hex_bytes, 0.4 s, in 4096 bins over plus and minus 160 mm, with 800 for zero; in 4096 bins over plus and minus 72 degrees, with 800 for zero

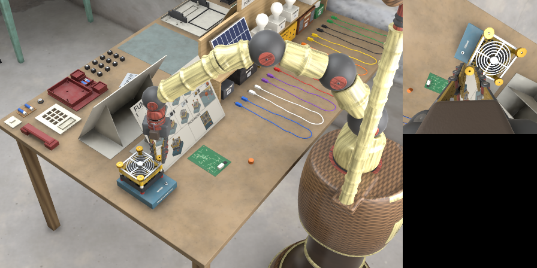R -158 1368 1274, 0 100 0, -99 0 16, 22. Base. Camera 2323, 0 70 71, 100 0 0

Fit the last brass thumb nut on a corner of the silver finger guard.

801803897800800800EB5800800800
